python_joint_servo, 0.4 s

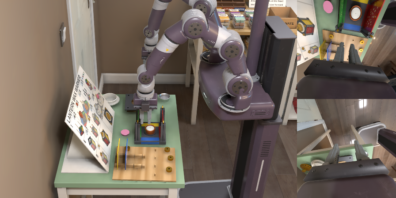R joints 29 25 25 112 0 18 -114, 346 -347 103, 0 0 -100, -100 9 0, 48. L joints -5 18 29 102 1 32 88, 418 155 155, -1 -1 -100, -99 11 1, 19. Torso joints 752. Base. Camera 552 1551 1213, -9 -82 -56, -100 9 1
right.servo_j([0.508, 0.431, 0.444, 1.957, 0.005, 0.310, -1.994])
right.gripper.move(0.048)
left.servo_j([-0.085, 0.308, 0.505, 1.773, 0.023, 0.564, 1.527])
left.gripper.move(0.019)
torso.move(0.752)
base.move(0.000, 0.000, 0.000)

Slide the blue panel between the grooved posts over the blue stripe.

right.servo_j([0.508, 0.430, 0.445, 1.958, 0.004, 0.310, -1.994])
left.servo_j([0.062, 0.469, 0.434, 1.571, 0.005, 0.670, 1.387])
